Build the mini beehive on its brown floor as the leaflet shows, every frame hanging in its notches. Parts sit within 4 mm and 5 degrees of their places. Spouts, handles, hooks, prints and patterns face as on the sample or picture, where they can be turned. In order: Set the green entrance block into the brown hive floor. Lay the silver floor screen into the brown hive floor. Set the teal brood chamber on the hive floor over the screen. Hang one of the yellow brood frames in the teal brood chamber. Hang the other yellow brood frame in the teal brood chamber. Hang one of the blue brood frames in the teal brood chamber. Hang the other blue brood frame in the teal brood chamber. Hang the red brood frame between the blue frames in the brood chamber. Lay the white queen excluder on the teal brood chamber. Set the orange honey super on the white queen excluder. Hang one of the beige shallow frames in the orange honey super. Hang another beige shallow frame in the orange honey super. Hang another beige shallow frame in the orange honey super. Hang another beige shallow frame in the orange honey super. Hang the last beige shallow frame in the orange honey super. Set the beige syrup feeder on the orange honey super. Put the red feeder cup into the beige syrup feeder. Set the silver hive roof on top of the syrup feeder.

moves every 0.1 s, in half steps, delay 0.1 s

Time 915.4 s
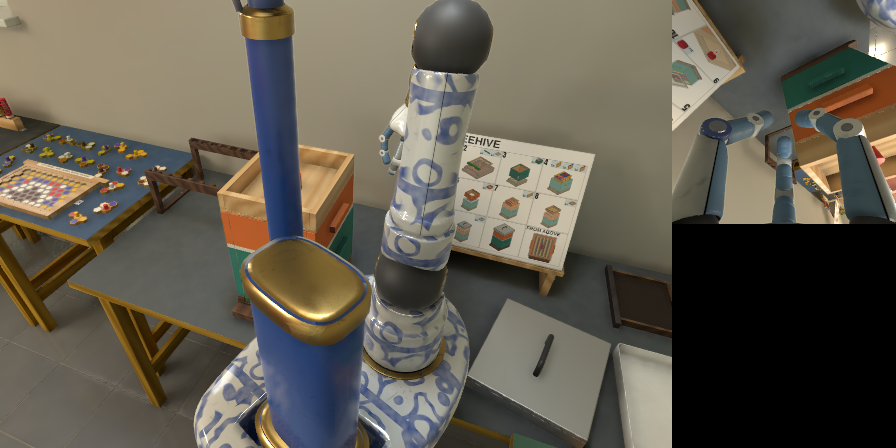C539 R542631464479597507404481481030t500477646i520511646m480511647e537538387

R582558455498522493500
R579558450498522493500
R574558446496522492500
R571558441496522492500
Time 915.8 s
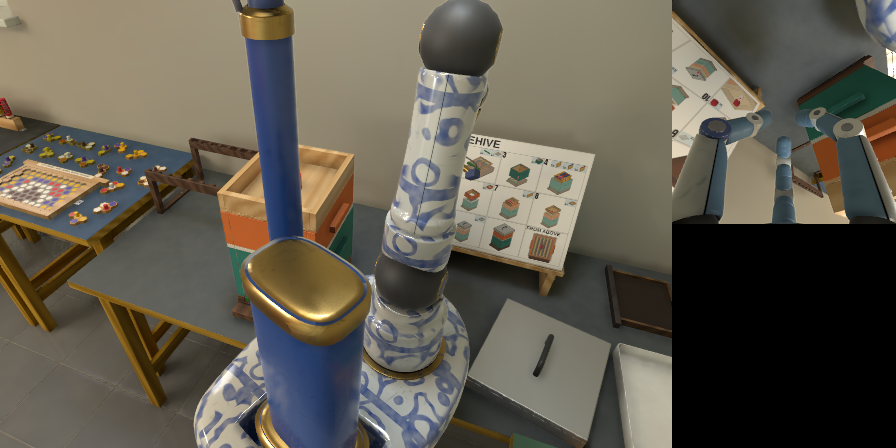C539 R559644453484598508401484497030t500476646i520511646m480511647e540538387

R567560438498522493500
R567560435496522495500
R567558433495522494500e516504512
R567554433495522494500
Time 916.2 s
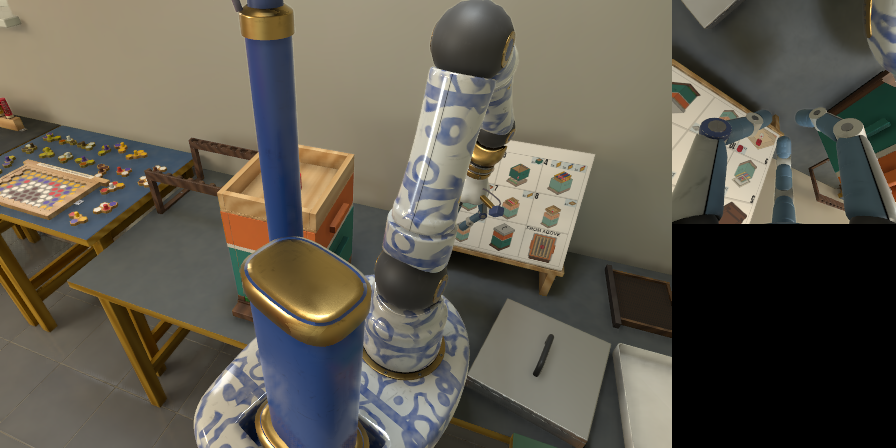C539 R573657439489599508402488514030t500476646i520511646m480511647e544539388

R565552431495522494500
R567552428495522494500
R567550428495522494500
R569548429494522495500
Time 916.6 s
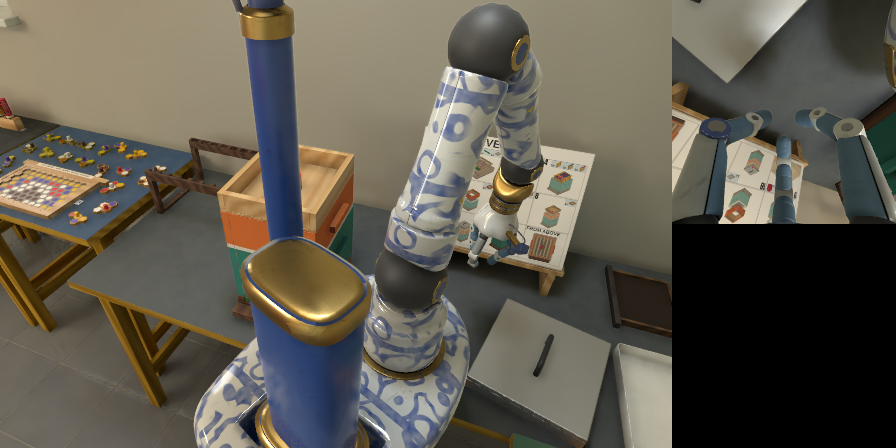C539 R585667426493600507404491528030t500476646i520511646m480511647e549540390

R569546429494522495500
R572546429494522495500
R572546429494522495500
R572548429494522495500
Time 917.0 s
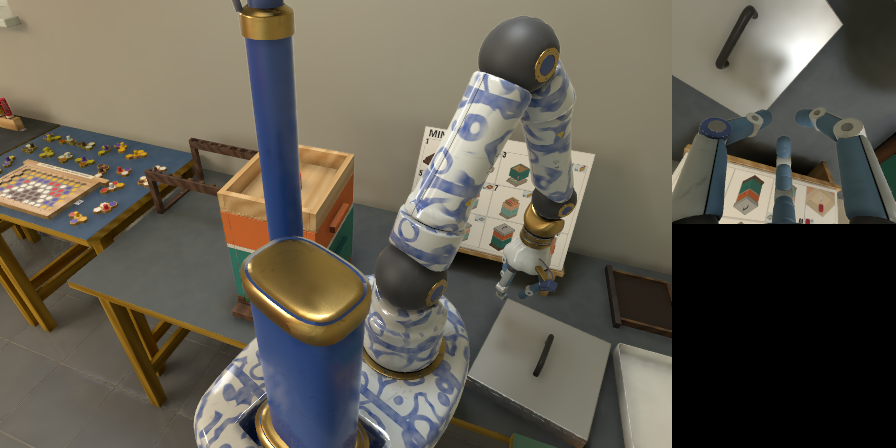C539 R600677411496600504410495544030t500476646i520511646m480511647e561544393

R569552432495520496500
R565558439495518496500
R553560450495514496500e566546505
R533554470498508496500e552540504
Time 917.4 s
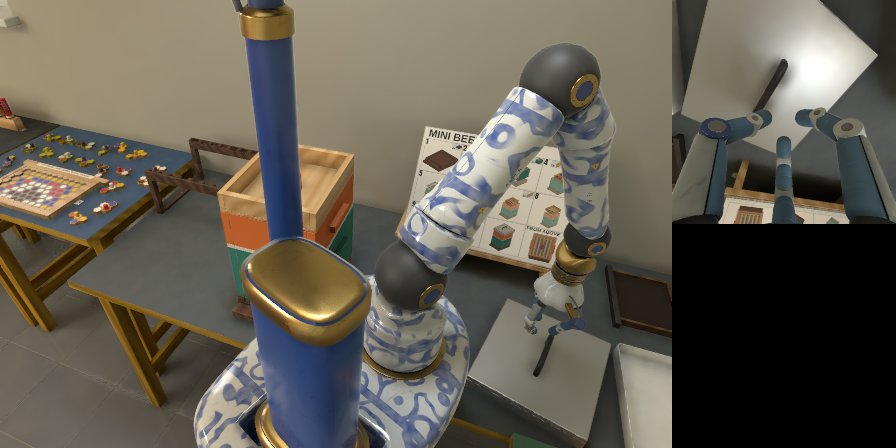C539 R615690395498600500418498557030t500476646i520511646m480511647e580555393

R514538488
R504518498
R500504500
hold
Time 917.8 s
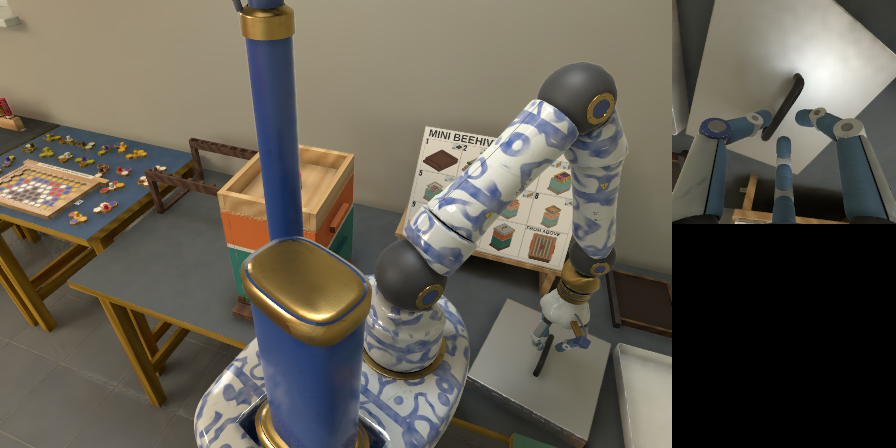C539 R617695394499600500419500558030t500476646i520511646m480511647e584558393

hold
R500504503
R501510506
R500518503
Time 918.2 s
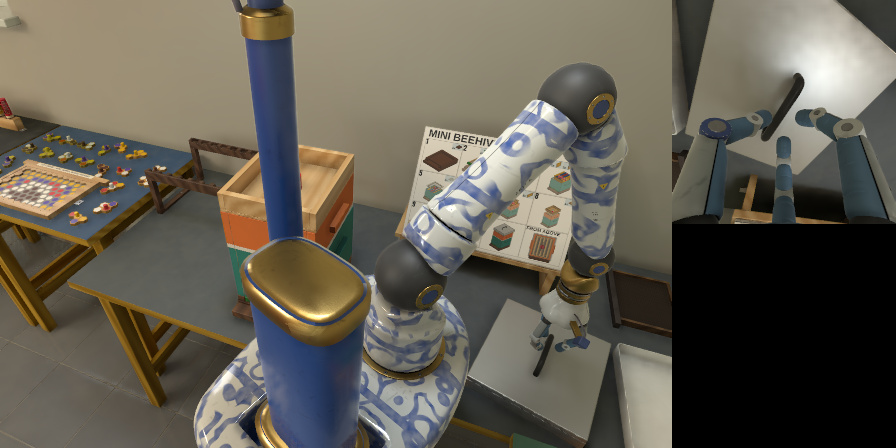C539 R617696394500600500419500558030t500476646i520511646m480511647e585559393

R500524500
R500532500
R503534500t500502500i498499500m503498500
R504530498t500505500i496498500m505497500
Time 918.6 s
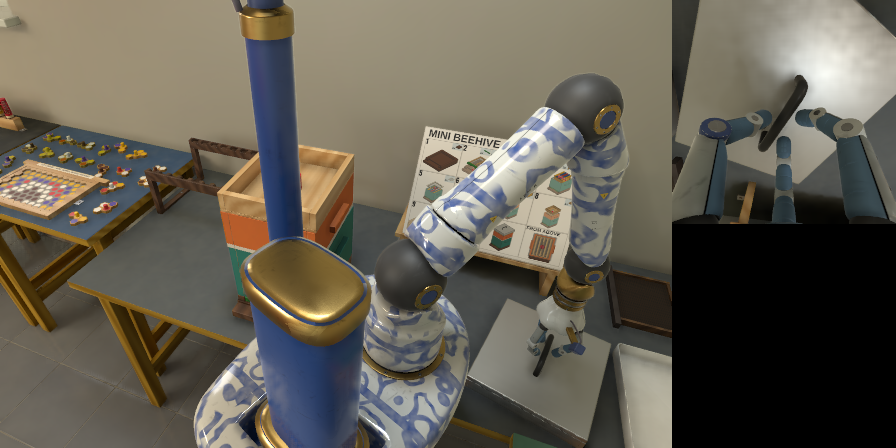C539 R617703394499600500419500558030t500477646i520511646m480511647e590564394

R504522498
R500512497t500505500i496498500
R500504500t500503499i496498499m505497498
Rt500508497i489494495m511494494
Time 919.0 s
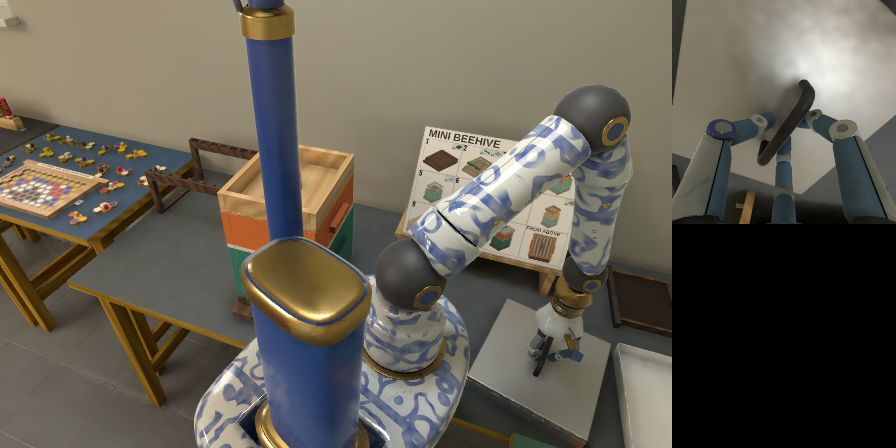C539 R618706394500600500419500558020t500482646i516509646m485508647e592566393

Rt500503500i497498500m502499500
R500500500t500502501i498499501m502499501
Rt500501502i500500503
Rt500503501i498499501m502499501
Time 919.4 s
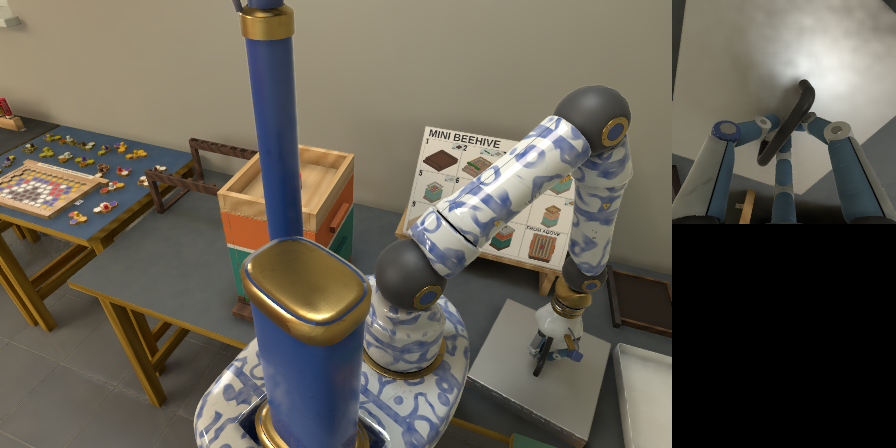C539 R618706394500600500419500558010t500486646i512507646m489506646e592566393

R500500500t500504500i496498500m504498500
Rt500505500i495497500m504498500
Rt500505500m504498500
Rt500505500i496498500m504498500
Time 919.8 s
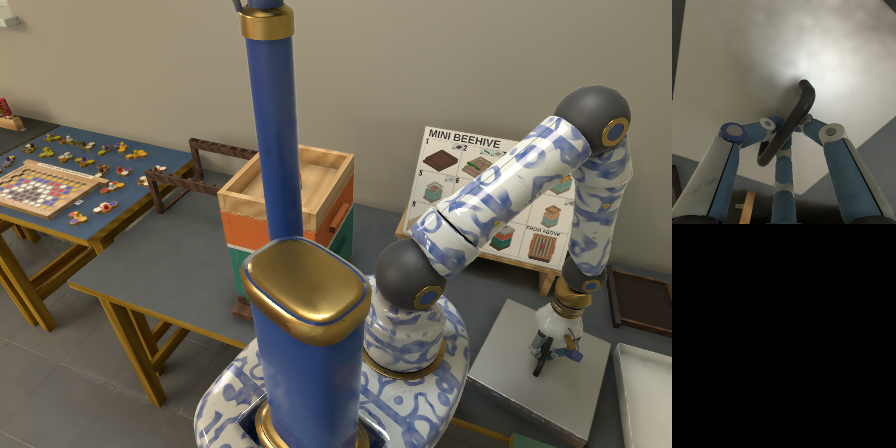C539 R618706394500600500418500558001t500491647i508504647m493504647e592566393

Rt500502499i498499499m502499499
R500498500t500512493i484491490m515491490
R500496500t500521486i473484478m526485478
R500494500t500527480i467481468m532481469
Ri468482469
R500494500
Rm531482471
hold
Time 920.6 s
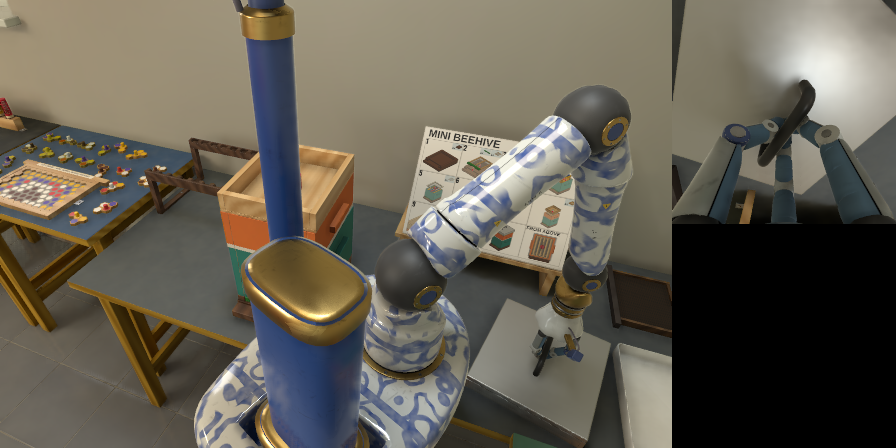C539 R618706394500600500418500558000t500494646i505503646m495503645e592566393

hold
R500480500
R500462500498498499500
R500434500
R503410500
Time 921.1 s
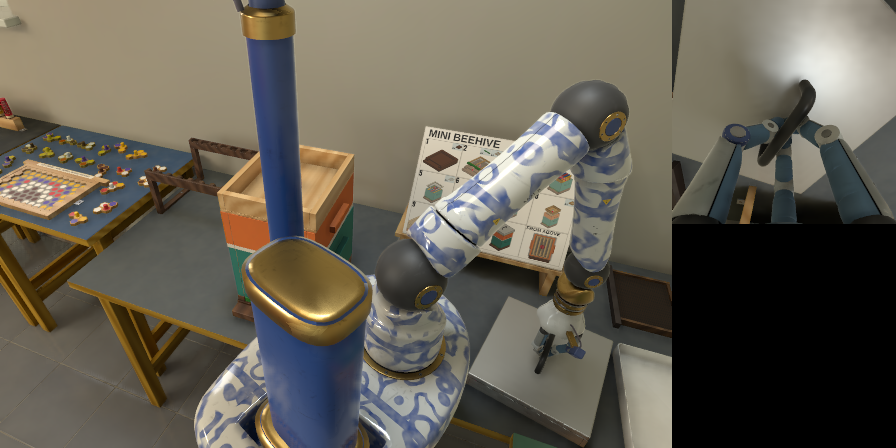C539 R618702394500600500418500557000t500494646i505503646m495503646e590563394

R508386503500498500500e421438498
R512378507499494502500t500526482
R516378512499494502500
R519382512500494500500
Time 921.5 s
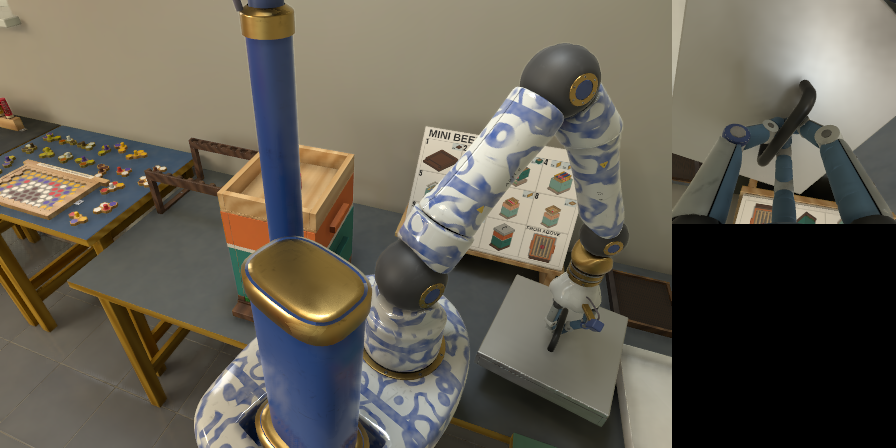C539 R620678395500600499417500555000t500494646i505503646m495503646e571548392

R519384515500492500500
R521386519499492502500
R522388524499492502500
R519388527500492500500
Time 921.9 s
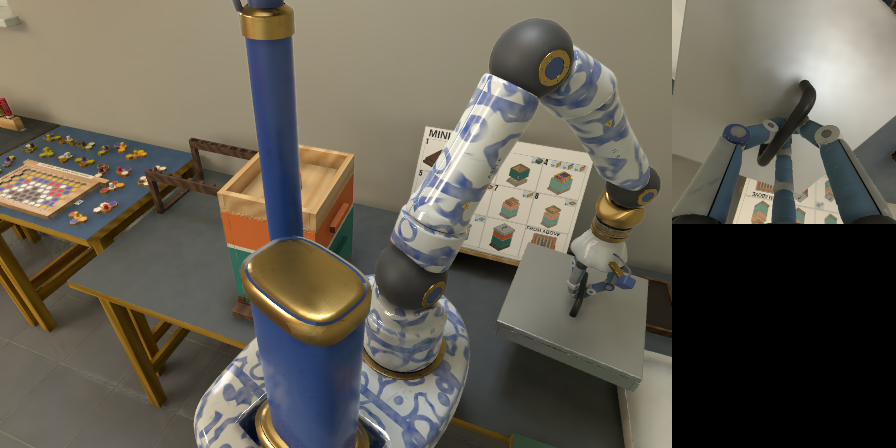C539 R624657398500600500414500551000t500494646i505503646m495503646e562543388

R513388533500494500500
R509390537500494500500
R503394545500492500500
R496398552500492500500
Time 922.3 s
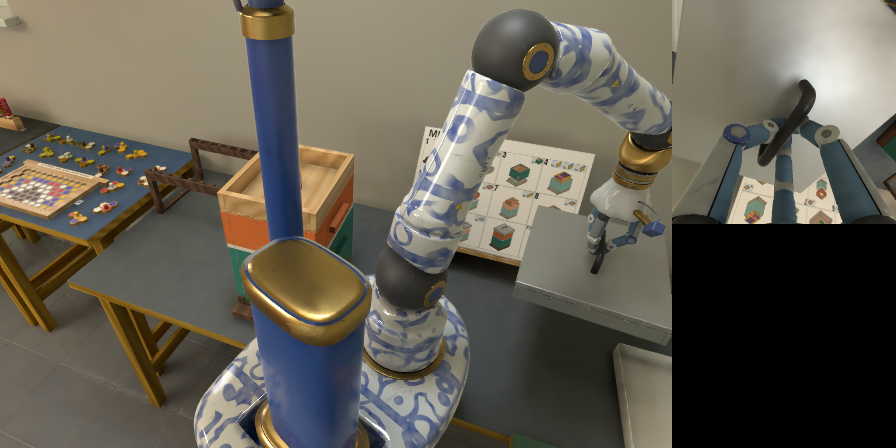C539 R627634405500600499412500547000t500494646i505503646m495503646e555540385

R482404559502492501500
R471412564502494501500
R458420568500494500500
R445430571500492500500
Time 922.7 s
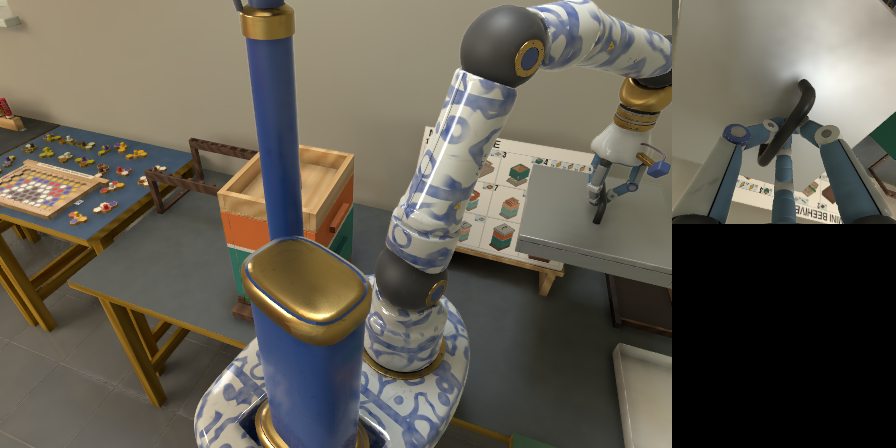C539 R624614417500600500409500542000t500494646i505503646m495503646e551539384

R434442573500492503500
R428450574502492501500
R424458570500494500500
R418462568500494500500
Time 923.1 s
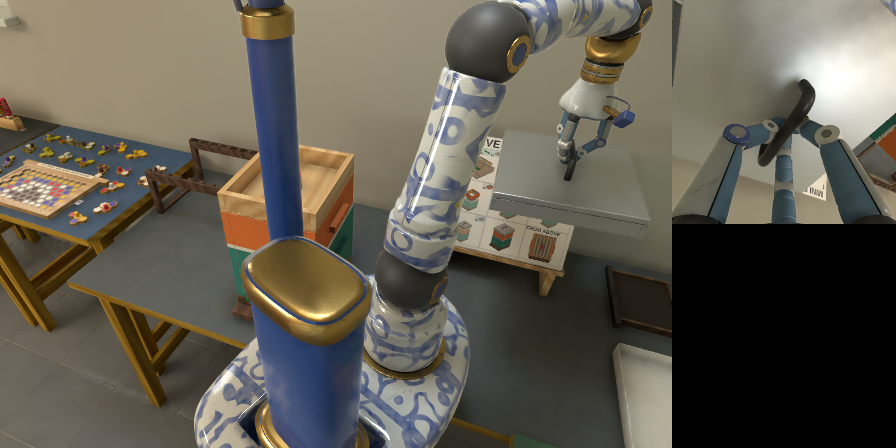C539 R609601435500600499407500536000t500494646i505503646m495503646e545538385

R412468566
R409472564502496501500
R407476560
R405478558
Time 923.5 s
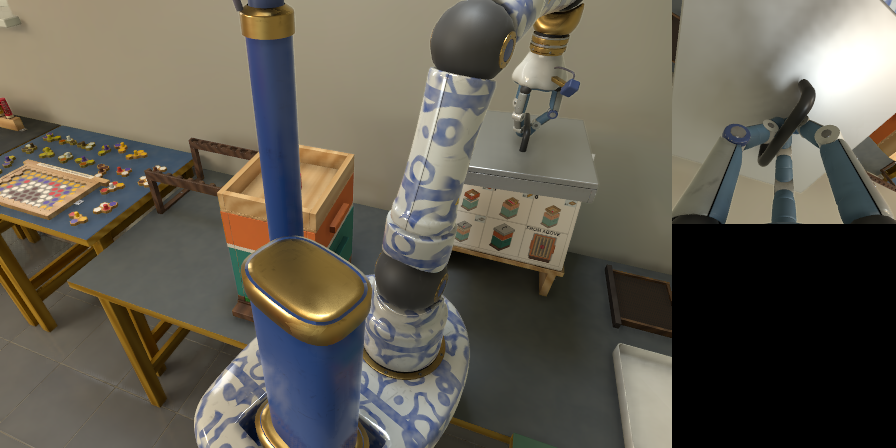C539 R591595449501600499406501533000t500494646i505503646m495503646e541538385

R403482554
R401484550
R398486545
R396488541
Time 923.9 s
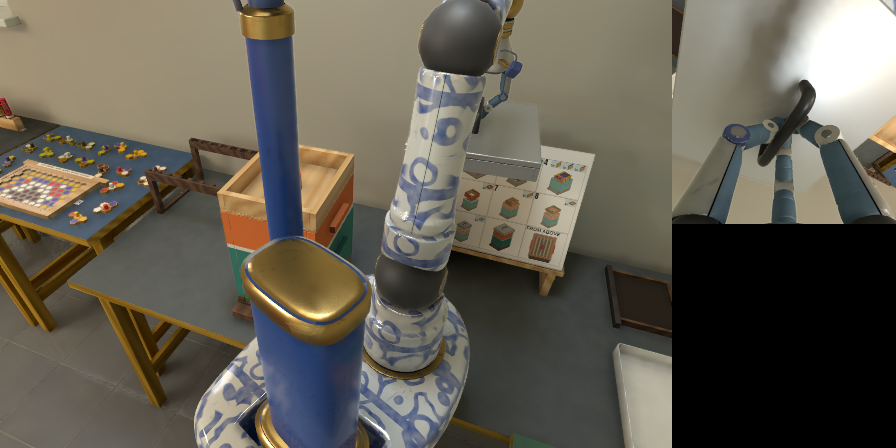C539 R570592461501600499406501533000t500494646i505503646m495503646e538538387

R394492537
R393494531
R391494525500500503500
R389494516
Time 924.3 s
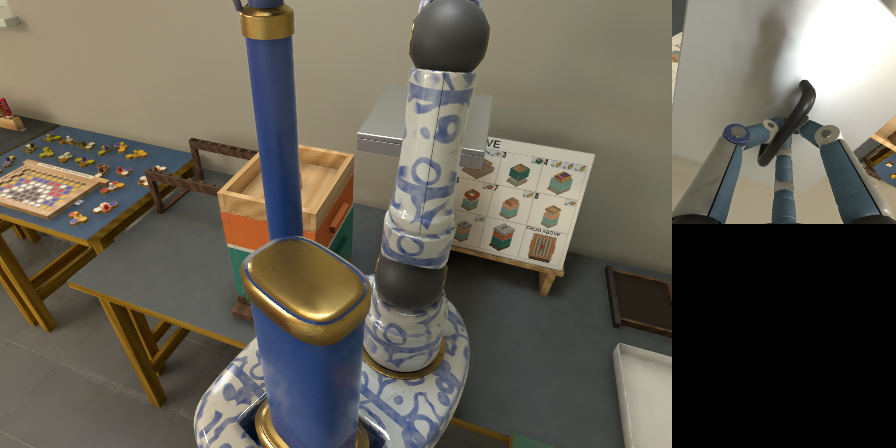C539 R550591468501600499406501533000t500494646i505503646m495503646e536538389

R389496511
R388498502
R387500497
R389502491
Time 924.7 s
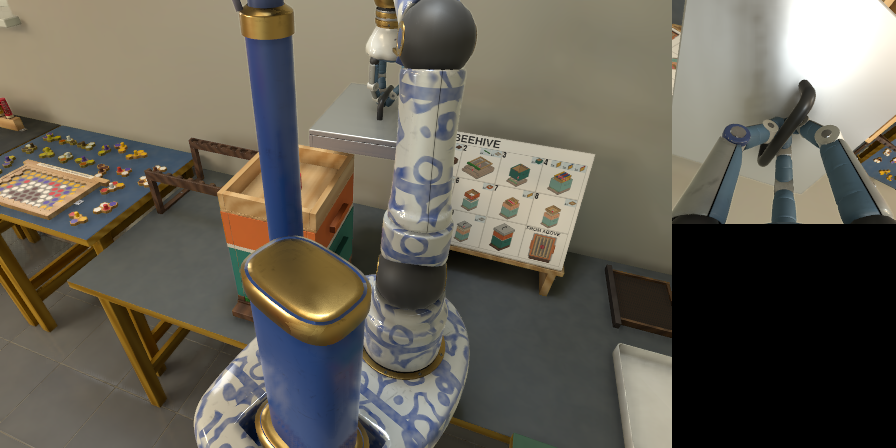C539 R526591471500600499406501533000t500494646i505503646m495503646e532538391

R391504485
R392508480
R392512473
R395516470
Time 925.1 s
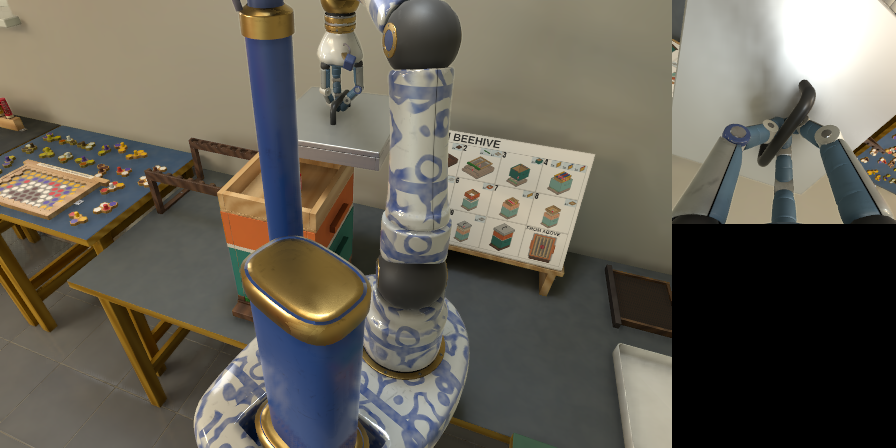C539 R502593468501600499406501533000t500494646i505503646m495503646e528539393

R402524467
R412532468
R438534475e480502500
R468530486
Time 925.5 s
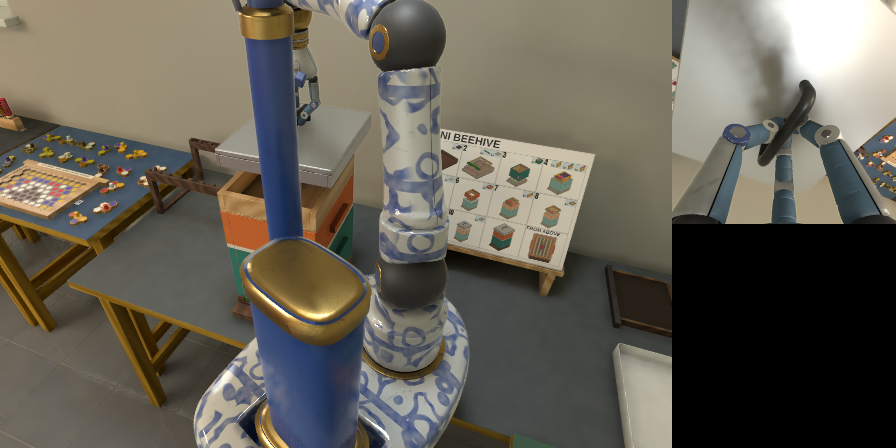C539 R481600462501600499406501533000t500494646i505503646m495503646e524540394

R490516493
hold
hold
hold
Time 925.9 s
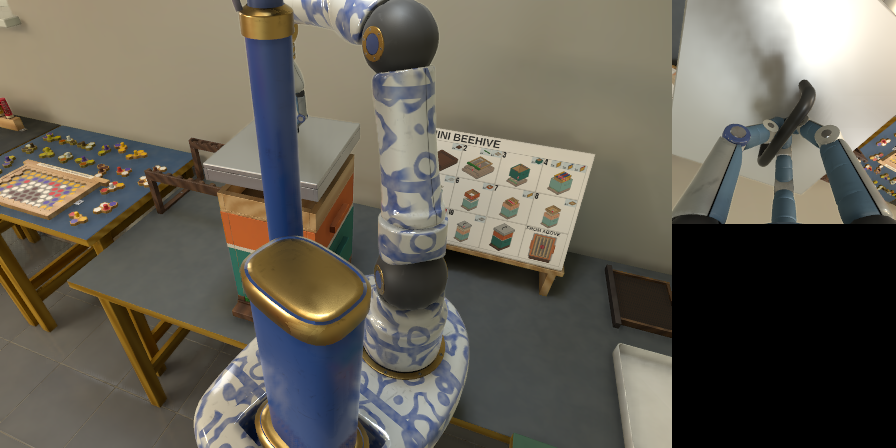C539 R476604460500600499406500533000t500494646i505503646m495503646e522540394

R500496500
hold
R500500500
R500508500
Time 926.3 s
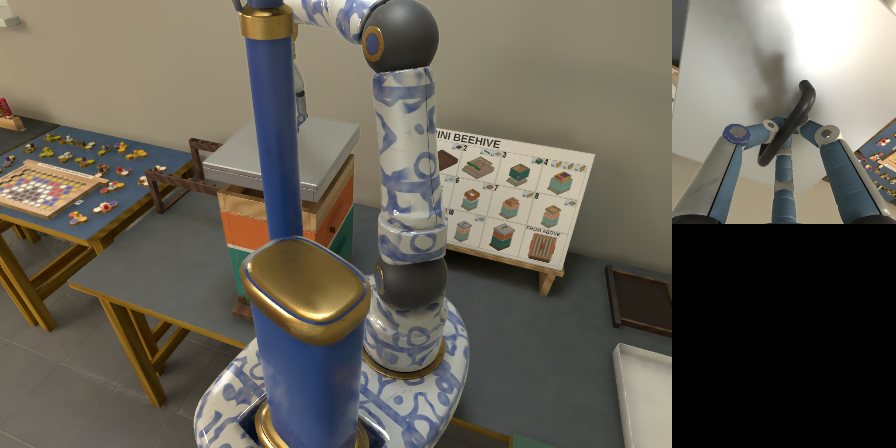C539 R476605460500600499406500533000t500494646i505503646m495503646e522540394

R502514501
R502518501
R501520498
R501522498
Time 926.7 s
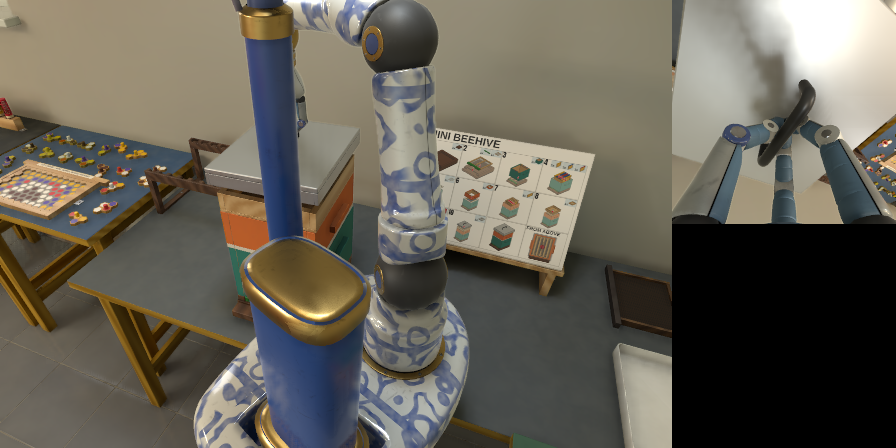C539 R476609460500600499406500533000t500494646i505503646m495503646e522540394

R501524498
R501526498
R501526498
R500524500
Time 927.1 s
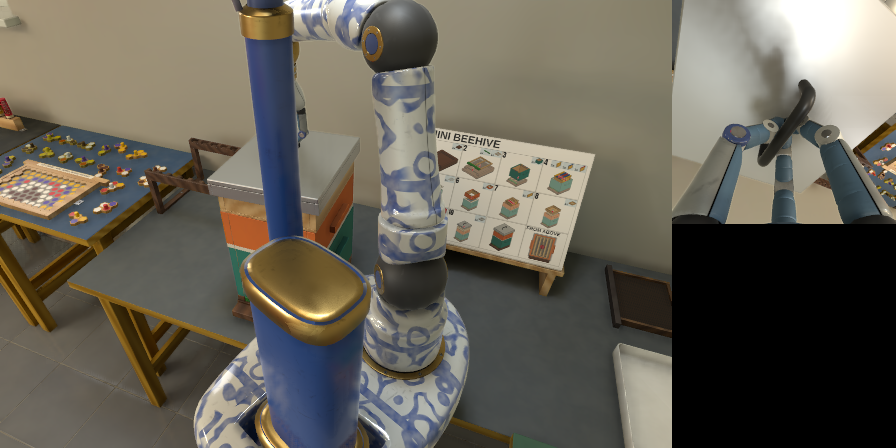C539 R476615460500600499406500533000t500494646i505503646m495503646e522540395

R500522500
R501520498
R501518498t500522484i472484474m528484475
R501510498t500507493i488493489m512493489
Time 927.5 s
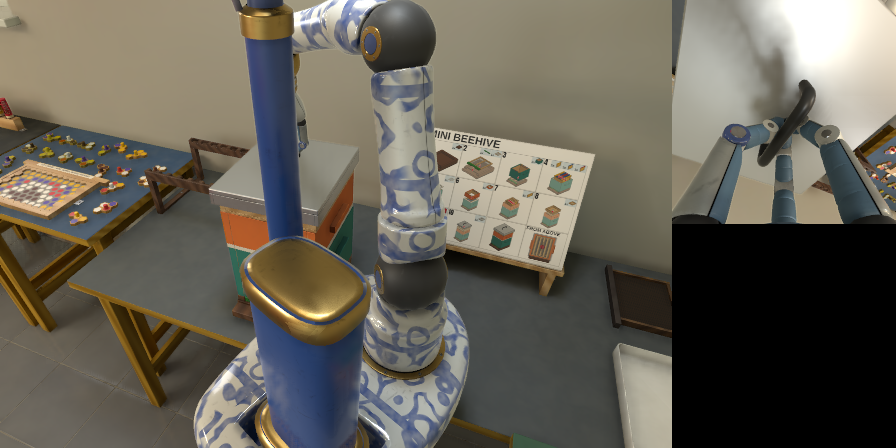C539 R476621460500600499406500533000t500494646i505503646m495503646e522540396

Rt500489500i508504499m492505499
Rt500483501i515509501m485509501
Ri515509502
Ri511507502
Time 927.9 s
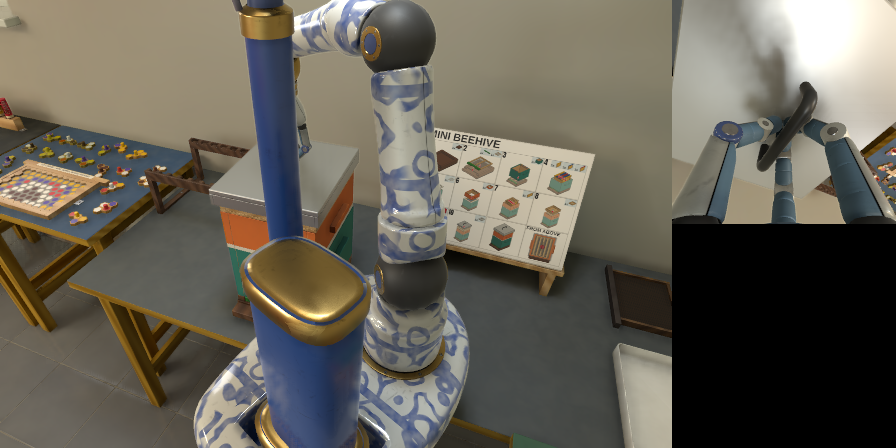C539 R477622460500600499406500533008t500486645i510505644m490505644e522540396

hold
hold
hold
R499480502500502500500
